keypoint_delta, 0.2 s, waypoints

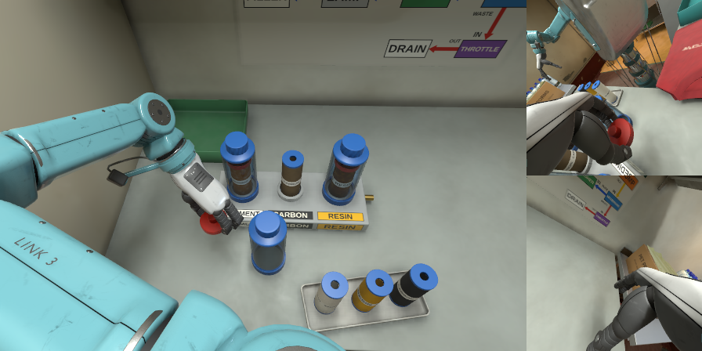R 513 413 138, 0 100 0, 53 0 85, 96, tips 15 -12 123, 21 106 124, 4 106 125. L -107 532 276, 0 100 0, -85 0 53, 45, tips 15 -16 124, 21 -77 125, 4 -76 125. Base. Camera 671, -2 82 58, 100 2 0

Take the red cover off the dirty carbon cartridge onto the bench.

R500500500 L487550490513500492488500508t502473494i499518496m500510498 B500500500
